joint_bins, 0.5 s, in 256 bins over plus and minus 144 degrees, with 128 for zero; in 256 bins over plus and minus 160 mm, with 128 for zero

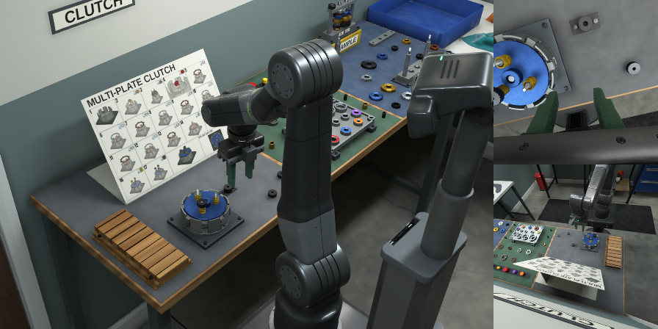R joints 12 18 104 0 58 -2, 402 -139 984, 0 0 -100, -17 -99 0, 44. Torso joints 434. Base. Camera -395 713 1945, 53 -58 -62, -73 -69 2

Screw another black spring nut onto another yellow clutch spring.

139 134 127 128 124 76 101 128 128 128 128
